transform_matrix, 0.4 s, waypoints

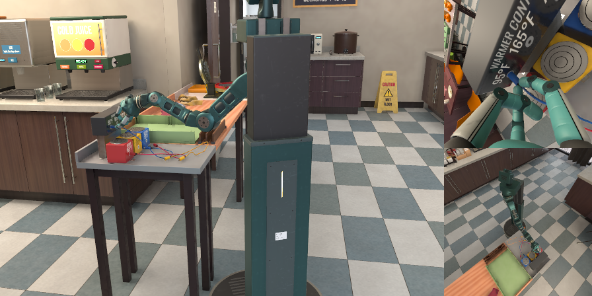R 451 591 160, 27 61 -75, -30 -69 -66, 16, tips 0 29 104, 9 5 150, -9 5 149. Base. Camera -1538 508 645, 93 -20 -30, -21 -98 -2
matrix: 0.917 -0.296 0.267 0.451 -0.399 -0.686 0.609 0.591 0.003 -0.665 -0.747 0.160; gripper: 0.016; thumb: 0.000 0.029 0.104; index: 0.009 0.005 0.150; middle: -0.009 0.005 0.149
base: 0.000 0.000 0.000

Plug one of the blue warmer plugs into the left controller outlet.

matrix: 0.917 -0.297 0.267 0.451 -0.399 -0.686 0.608 0.589 0.003 -0.664 -0.748 0.159; gripper: 0.034; thumb: 0.000 0.029 0.106; index: 0.019 0.012 0.151; middle: -0.020 0.012 0.150
